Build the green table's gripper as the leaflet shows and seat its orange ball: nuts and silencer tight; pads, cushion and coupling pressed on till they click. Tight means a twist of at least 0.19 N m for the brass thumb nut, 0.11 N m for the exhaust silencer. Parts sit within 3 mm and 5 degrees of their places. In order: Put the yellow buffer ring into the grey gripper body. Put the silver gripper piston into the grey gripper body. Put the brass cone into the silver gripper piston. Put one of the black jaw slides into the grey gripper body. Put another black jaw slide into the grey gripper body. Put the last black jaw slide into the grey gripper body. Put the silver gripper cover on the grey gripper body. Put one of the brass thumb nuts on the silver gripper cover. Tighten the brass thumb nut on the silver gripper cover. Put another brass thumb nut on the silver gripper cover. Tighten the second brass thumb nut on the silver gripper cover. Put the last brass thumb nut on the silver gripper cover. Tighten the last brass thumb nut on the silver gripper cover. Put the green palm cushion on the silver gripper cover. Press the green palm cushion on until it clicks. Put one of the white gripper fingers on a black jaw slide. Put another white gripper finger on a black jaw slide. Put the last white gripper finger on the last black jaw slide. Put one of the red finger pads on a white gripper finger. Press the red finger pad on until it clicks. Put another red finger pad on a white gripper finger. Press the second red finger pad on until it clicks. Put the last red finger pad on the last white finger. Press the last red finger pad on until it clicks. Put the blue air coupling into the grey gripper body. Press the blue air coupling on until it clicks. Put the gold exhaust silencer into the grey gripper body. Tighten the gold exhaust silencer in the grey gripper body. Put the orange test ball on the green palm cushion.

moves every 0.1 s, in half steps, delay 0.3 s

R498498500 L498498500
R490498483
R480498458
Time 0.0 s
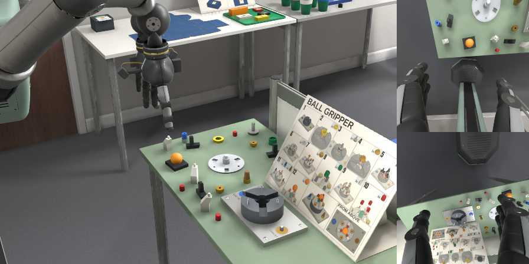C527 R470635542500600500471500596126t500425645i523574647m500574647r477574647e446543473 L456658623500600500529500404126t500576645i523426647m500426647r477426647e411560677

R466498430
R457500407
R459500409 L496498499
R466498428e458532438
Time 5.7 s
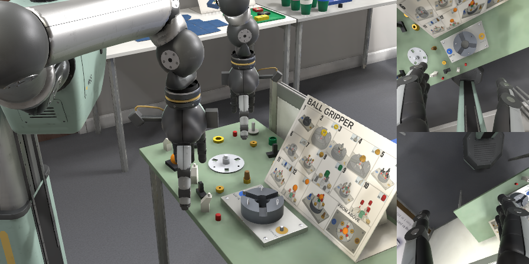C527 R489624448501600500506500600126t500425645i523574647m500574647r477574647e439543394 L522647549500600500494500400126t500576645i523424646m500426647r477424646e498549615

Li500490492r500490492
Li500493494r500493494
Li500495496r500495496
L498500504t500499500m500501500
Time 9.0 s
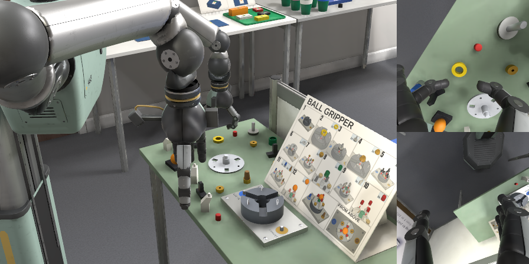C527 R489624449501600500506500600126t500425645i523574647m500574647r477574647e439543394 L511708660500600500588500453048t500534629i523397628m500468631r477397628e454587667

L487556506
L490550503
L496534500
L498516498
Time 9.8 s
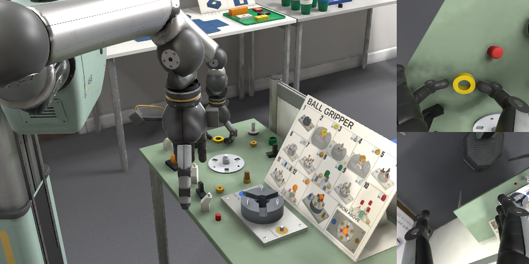C527 R489624449500600500506500600126t500425645i523574647m500574647r477574647e439543394 L508723661500600500588500452047t500533629i523397629m500468631r477397629e459593665

L498498498t500496500m500504500
L498494500
L498492500m500505500
Lt500495500m500505500
Lt500495500m500505500
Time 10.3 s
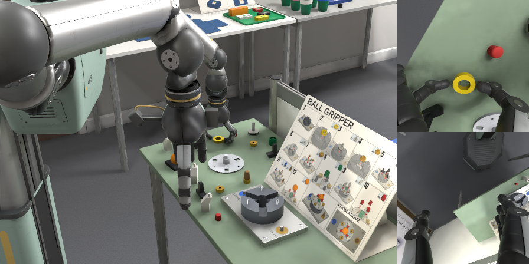C527 R489624449500600500506500600126t500425645i523574647m500574647r477574647e439543394 L508723661500600500588500452044t500532629i523397629m500470630r477397629e459593665

Lt500495500m500505500
Lt500500499i500501501m500502499r500501501
Lt500500499i500505504m500503499r500505504
Li500506505r500506505
Lt500498499i500506505m500504499r500506505
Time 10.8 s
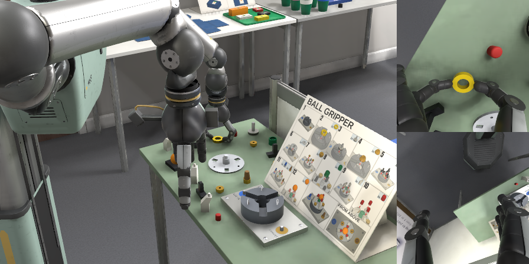C527 R489624449501600500506500600126t500425645i523574647m500574647r477574647e439543394 L508722661500600500588500453035t500528629i523397629m500475631r477397629e458593665

Lt500497499i500505504r500505504
Li500506504r500506504
Li500506504r500506504
hold
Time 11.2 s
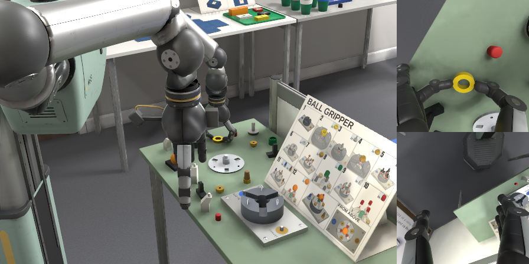C527 R489624449500600500506500600126t500425645i523574647m500574647r477574647e439543394 L508722661500600500588500453035t500529629i523403634m500476630r477403634e458593665

L500488498
L500462498
L501436492
L505416471
L510420443
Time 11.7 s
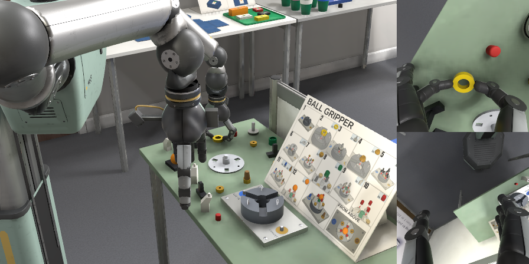C527 R489624449500600500506500600126t500425645i523574647m500574647r477574647e439543394 L508720661500600500588500452035t500528629i523409638m500476630r477409638e458592665

L518448409
L526474387
L529488378500496502500
L527492378500492502500
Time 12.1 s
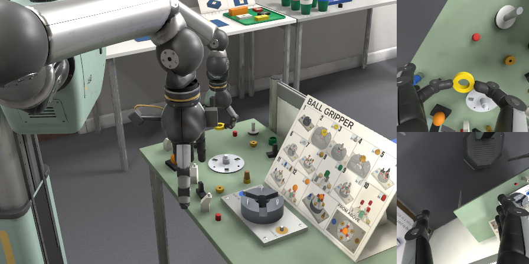C527 R488624449501600500506500600126t500425645i523574647m500574647r477574647e439543394 L510704652501600500588499453035t500528629i523409638m500476630r477410638e452587668

L527492378500490500500
L525492379500486500500e581506447
L525492379500482500500e580506441
L525492377500480500500e579510433
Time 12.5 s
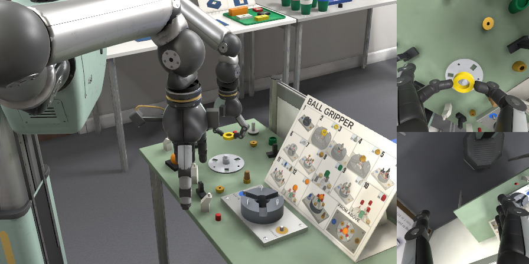C527 R489624449500600500506500600126t500425645i523574647m500574647r477574647e439543394 L517701625500600500590500456035t500528629i523409638m500476630r477410638e465588662

L525494379500480500500e576514425
L529494378500480500500e573516418
L527494380500480500500e567512414
L525492379500480500500
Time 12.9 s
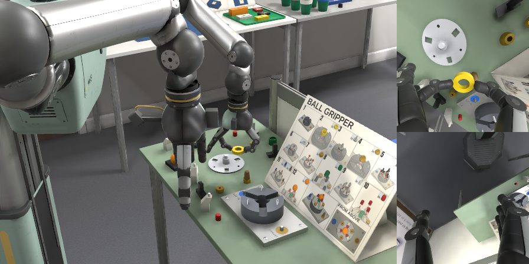C527 R489624449500600500506500600126t500425645i523574647m500574647r477574647e439543394 L523700598500600500595500469035t500528629i523409638m500476630r477410638e482590650

L527492378500482500500
L526494385500484498500
L524498389500488498500
L520506409500494500500
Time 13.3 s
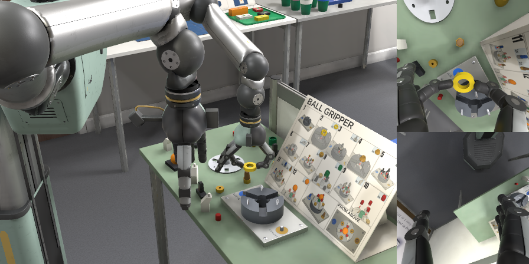C527 R489624449500600500506500600126t500425645i523574647m500574647r477574647e439543394 L529699571499600500599501484035t500528629i523409638m500476630r477410638e497593631

L512520442
L503524474
L502514496498500498500
hold
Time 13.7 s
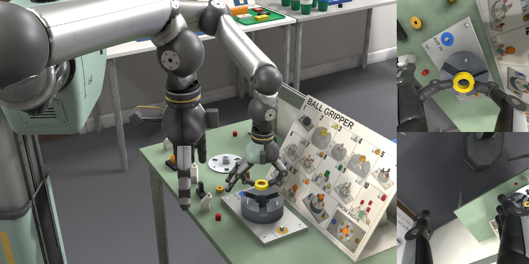C527 R489624448500600500506500600126t500425645i523574647m500574647r477574647e439543394 L534700548499600500600501491035t500528629i523409638m500476630r477410638e505596610

hold
hold
L498498500
hold
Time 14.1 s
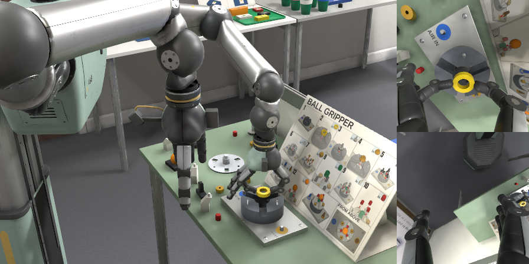C527 R489624449501600500506500600126t500425645i523574647m500574647r477574647e439543394 L535703547500600500600500491035t500528629i523409638m500476630r477410638e506599606

hold
hold
L496498504
hold
L496496502
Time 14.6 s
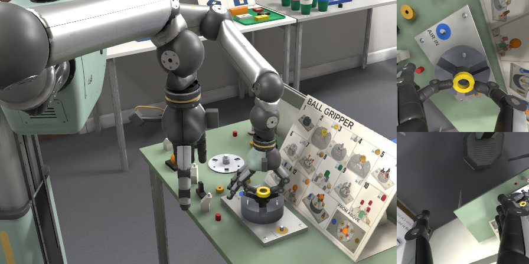C527 R489624448500600500506500600126t500425645i523574647m500574647r477574647e439543394 L535703546500600500600500491035t500528629i523409638m500476630r477410638e506599606

hold
hold
L496516500
L496528500
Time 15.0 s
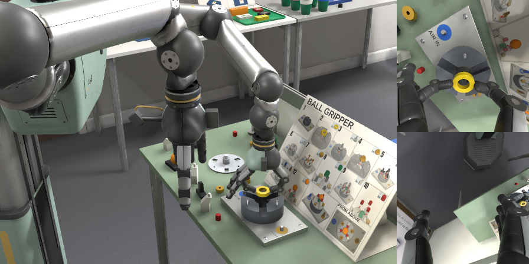C527 R489624448500600500506500600126t500425645i523574647m500574647r477574647e439543394 L535702547500600500600500491035t500528629i523409638m500476630r477410638e506598607

L496520502
L498504502500500498500
hold
hold
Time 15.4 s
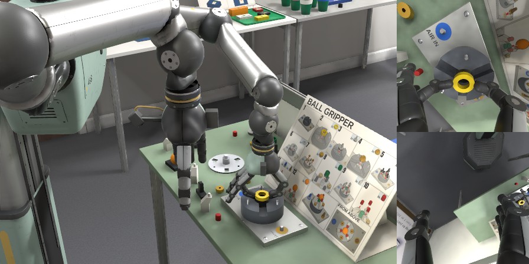C527 R489624448501600500506500600126t500425645i523574647m500574647r477574647e439543394 L534706547499600500600501491035t500528629i523409638m500476630r477410638e506600606

hold
hold
L498500500t500498500m500504498
L498504500
L498506502
